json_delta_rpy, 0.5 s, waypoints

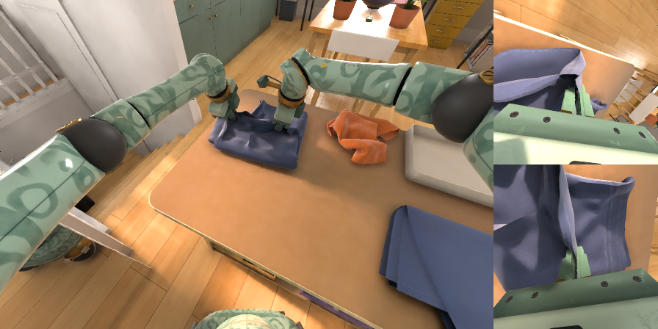R 665 -105 39, 25 6 -97, 92 -34 22, 6. L 723 47 36, 38 -23 -89, 85 -30 44, 5. Base. Head 0 53. Camera 186 0 462, 61 0 -80, 0 -100 0

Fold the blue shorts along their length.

{"right": {"position": {"x": 3.6, "y": -1.2, "z": 0.2}, "rotation": {"roll": 0.0, "pitch": -0.1, "yaw": 0.0}, "grip": 0.28}, "left": {"position": {"x": 3.8, "y": -1.0, "z": 0.0}, "rotation": {"roll": -0.2, "pitch": -0.9, "yaw": 0.1}}, "head": {"pan": 0.0, "tilt": -0.1}}
